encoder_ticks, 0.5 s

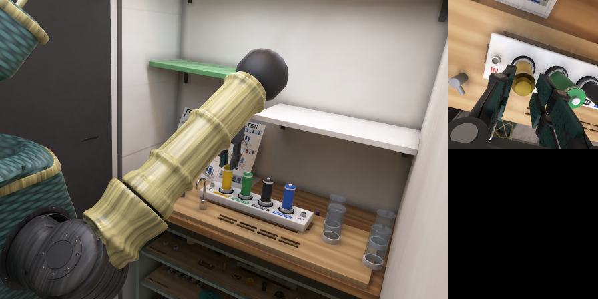R joints 132 19 35 81 -41 -67 36, 861 -158 991, 1 0 -100, -7 -100 0, 31. Torso joints 522. Base. Camera -314 -626 1479, 87 36 -33, 41 -91 9
3550,2268,2444,2973,1579,1282,2455,31,522,0,0,2048

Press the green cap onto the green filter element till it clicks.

3567,2251,2463,2964,1592,1254,2470,38,522,0,0,2048
